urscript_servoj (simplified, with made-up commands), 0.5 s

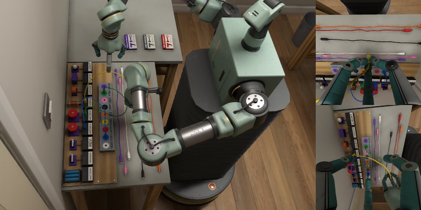R joints 106 26 -95 94 -114 111 64, 519 -111 277, 3 -2 -100, -84 55 -4, 81, tips 0 -49 146, 42 24 147, -42 24 146. L joints 77 21 -79 112 -138 122 168, 412 36 149, -5 -3 -100, -51 86 0, 1, tips 0 11 147, 5 -6 146, -5 -4 146. Torso joints 389. Base. Camera 534 718 1297, -16 -51 -85, -99 10 12
right: servoj([1.8486, 0.4571, -1.6660, 1.6355, -1.9888, 1.9304, 1.1217])
right: rq_move(110)
right: set_thumb([0.000, -0.049, 0.146])
right: set_index([0.042, 0.024, 0.147])
right: set_middle([-0.042, 0.024, 0.146])
left: servoj([1.3506, 0.3592, -1.3806, 1.9534, -2.4132, 2.1293, 2.9349])
left: rq_move(254)
left: set_thumb([0.000, 0.011, 0.147])
left: set_index([0.005, -0.006, 0.146])
left: set_middle([-0.005, -0.004, 0.146])
set_torso([0.389])
set_base([0.000, 0.000, 0.0000])

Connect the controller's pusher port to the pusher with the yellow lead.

right: servoj([1.7073, 0.6155, -1.6153, 2.0115, -2.0925, 1.9313, 1.7455])
right: rq_move(109)
right: set_index([0.042, 0.025, 0.147])
right: set_middle([-0.042, 0.025, 0.147])
left: servoj([1.3860, 0.3203, -1.4154, 1.6401, -2.3800, 2.0531, 2.7126])
left: set_thumb([0.000, 0.000, 0.141])
left: set_index([-0.006, 0.003, 0.138])
left: set_middle([0.006, 0.003, 0.139])
set_base([0.000, 0.000, 0.0002])
